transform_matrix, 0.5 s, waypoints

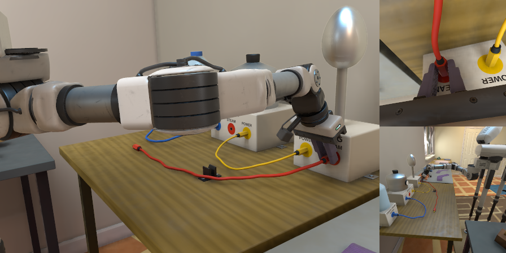R 904 -105 62, 47 9 -88, -18 98 0, 19. Base. Camera 301 -708 345, 36 90 -24, 92 -39 -5
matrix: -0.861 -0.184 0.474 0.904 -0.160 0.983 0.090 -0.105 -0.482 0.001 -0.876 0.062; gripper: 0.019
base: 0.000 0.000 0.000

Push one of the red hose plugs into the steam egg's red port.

matrix: -0.860 -0.185 0.476 0.903 -0.161 0.983 0.091 -0.106 -0.485 0.001 -0.875 0.063; gripper: 0.034
